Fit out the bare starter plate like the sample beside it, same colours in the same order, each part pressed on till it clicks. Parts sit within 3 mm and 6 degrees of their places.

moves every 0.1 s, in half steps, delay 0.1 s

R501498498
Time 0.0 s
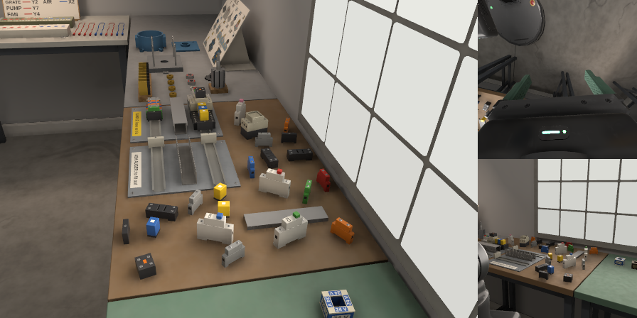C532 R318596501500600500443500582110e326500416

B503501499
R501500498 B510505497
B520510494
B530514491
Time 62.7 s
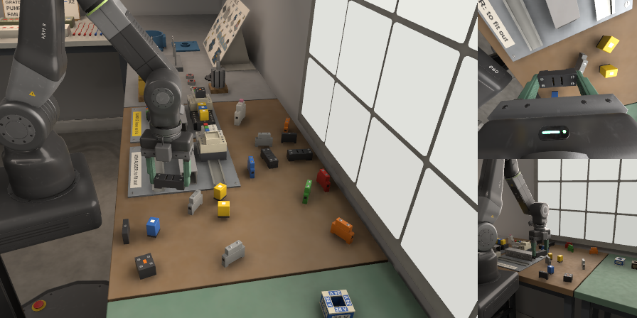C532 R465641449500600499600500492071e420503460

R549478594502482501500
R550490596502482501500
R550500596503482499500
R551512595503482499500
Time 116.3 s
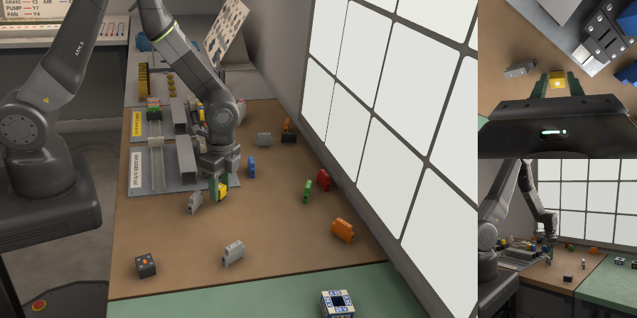C532 R493656456500600500556500583040e447518465

hold
hold
hold
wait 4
R498484499
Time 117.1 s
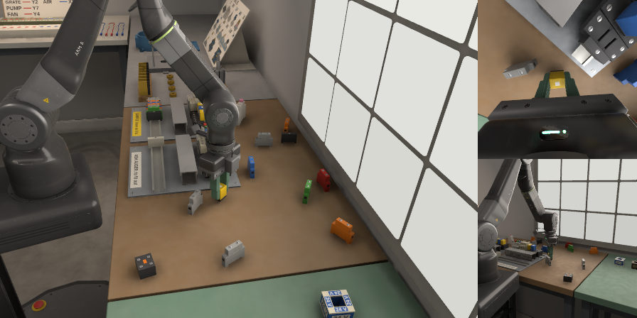C532 R493656456500600500556500583027e447518465

R499466502
R496446512500510500500
R495434524500524500500
R493442541500538500500
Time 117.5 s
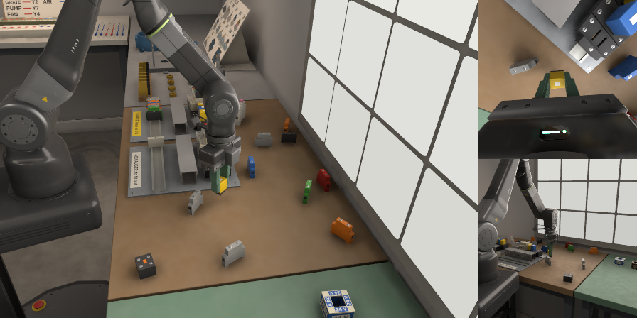C532 R493650457500600500558500581027e442514465

R492460556500550500500
R492478561500556500500
R492490561500556500500
R492504556500554500500
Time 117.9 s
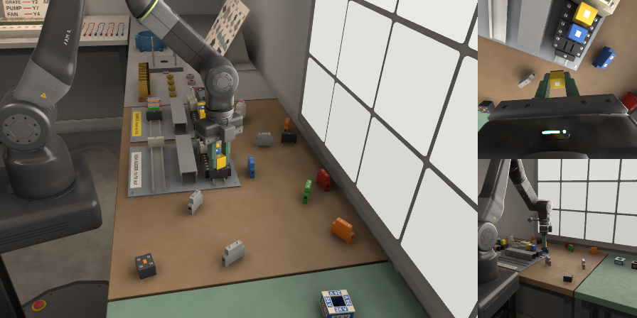C532 R492640468500600500583500556027e433510469

R492514552501548498500
R495520538501534498500
R496522521502520501500
R496514507502510501500
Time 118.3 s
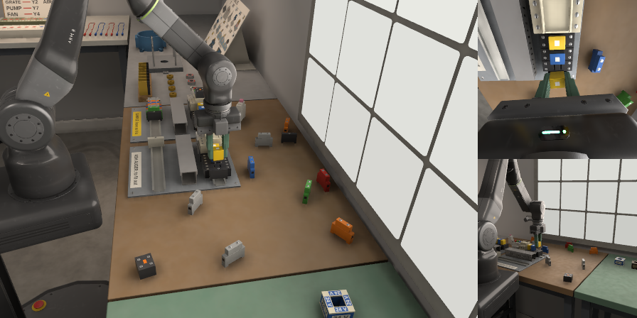C532 R490643479500600499597500524027e434511475

R497504501
hold
hold
R499506502
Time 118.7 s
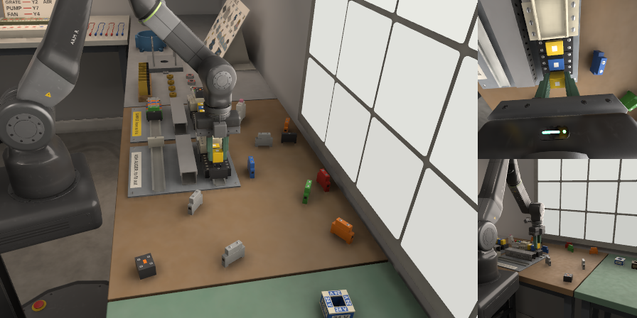C532 R490645480500600500598500520027e435512476

R498514504
R496516503
R497516501
R498516499
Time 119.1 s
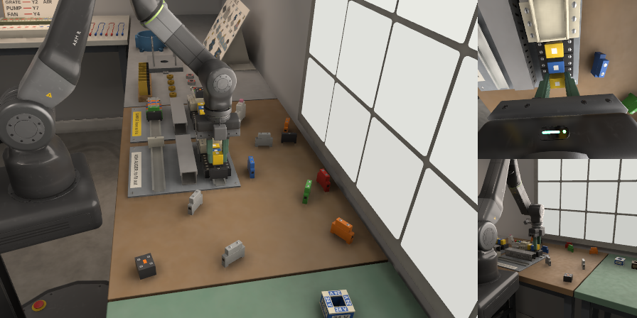C532 R490647480500600500598500520027e437513477

R498522499
R498530499
R498532499
R498528499
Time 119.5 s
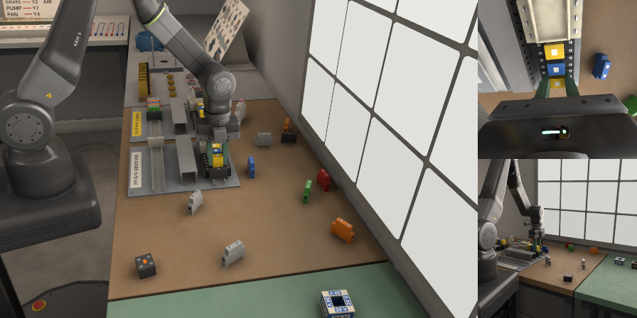C532 R490649480500600500598500520027e439514478

R498526499
R498516499
R498506499
R498500499
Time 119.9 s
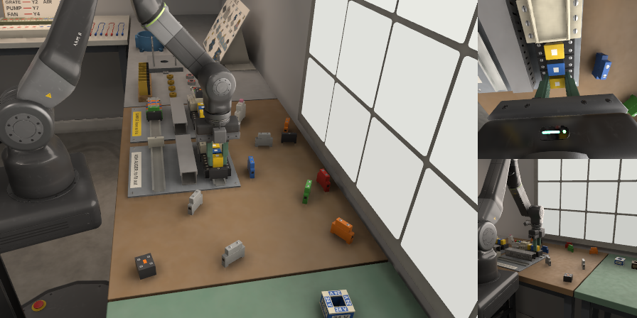C532 R490649480500600500598500520027e438514478

R498494499
hold
hold
R498494499500500500510
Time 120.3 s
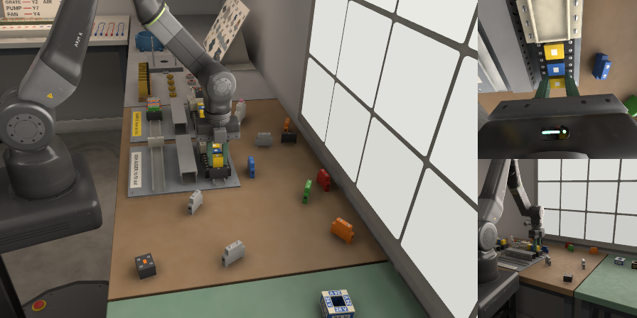C532 R490649480500600500598500520027e438514477

R498494499500500500508
hold
hold
hold
hold
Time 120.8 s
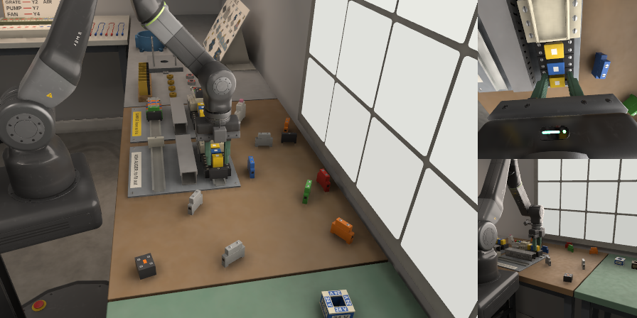C532 R490648480500600500598500520035e438514477

R497488501
R497470501
R500446504
R509424513500502500500
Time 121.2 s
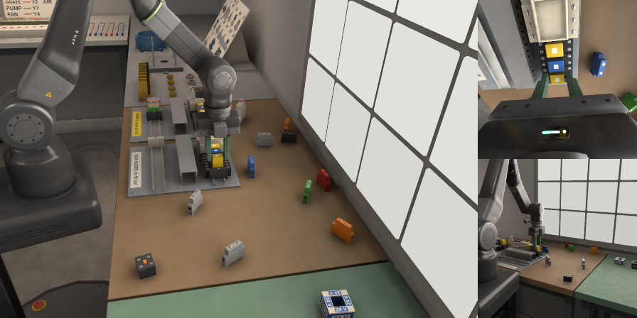C532 R490644481500600500598500520035e435512476

R528432534500504500500
R550468561500508500500
R565502579500510500500
R567518585500508500500
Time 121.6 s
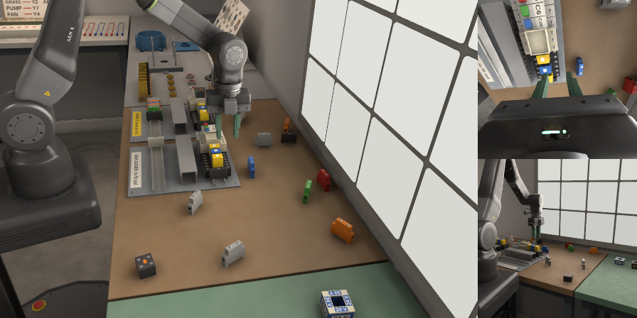C532 R501634493500600500599500514035e434512480

R566526584500508500515
R565530581500510500500
R564532579501510498500
R561534575501508498500
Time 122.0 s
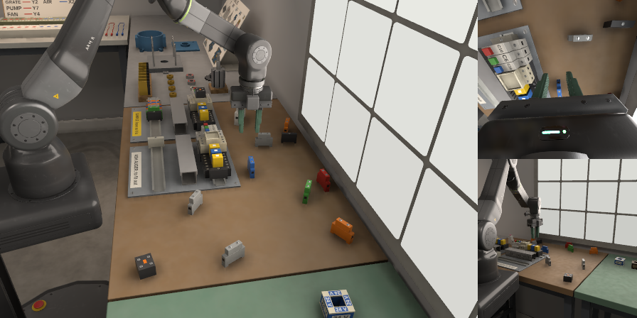C532 R514639509499600499600501508035e443521488

R551532563501506498500
R537524547501504498500
R522512527501504498500
hold
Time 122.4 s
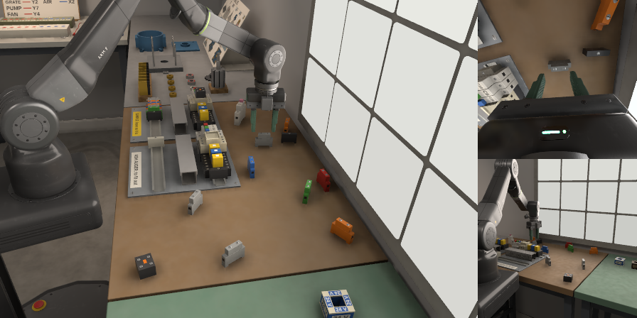C532 R524646522500600499600500504050e452532498

R500500500
hold
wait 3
R499498497
hold
